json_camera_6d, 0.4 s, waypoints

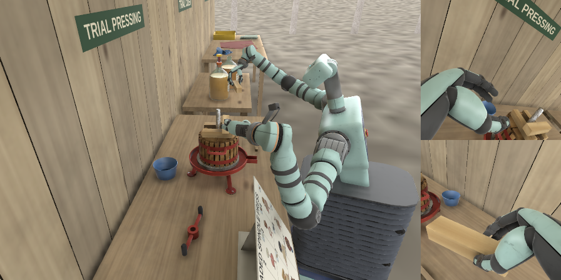R 145 -324 1590, 7 100 -1, -99 7 -8, 25, tips 12 18 104, 20 55 105, 5 56 105. L 84 -53 887, 7 -19 98, 100 2 -7, 34, tips 13 -15 105, 20 -62 105, 6 -63 105. Base. Camera 816, -2 -87 -48
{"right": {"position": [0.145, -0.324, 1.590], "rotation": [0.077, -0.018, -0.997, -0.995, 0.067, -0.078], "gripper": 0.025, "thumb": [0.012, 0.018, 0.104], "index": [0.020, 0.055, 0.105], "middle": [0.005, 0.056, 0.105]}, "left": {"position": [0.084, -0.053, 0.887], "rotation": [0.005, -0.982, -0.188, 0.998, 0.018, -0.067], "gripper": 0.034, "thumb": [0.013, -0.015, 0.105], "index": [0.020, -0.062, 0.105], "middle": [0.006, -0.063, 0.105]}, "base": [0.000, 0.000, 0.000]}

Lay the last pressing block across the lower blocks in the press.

{"right": {"position": [0.068, -0.263, 1.482], "rotation": [0.024, -0.018, -1.000, -0.999, 0.036, -0.025], "gripper": 0.010, "thumb": [0.014, 0.037, 0.099], "index": [0.019, 0.045, 0.102], "middle": [0.005, 0.046, 0.102]}, "left": {"position": [0.084, -0.053, 0.887], "rotation": [0.005, -0.982, -0.189, 0.998, 0.018, -0.067], "gripper": 0.034, "thumb": [0.013, -0.015, 0.105], "index": [0.020, -0.063, 0.106], "middle": [0.006, -0.062, 0.105]}, "base": [0.000, 0.000, 0.000]}
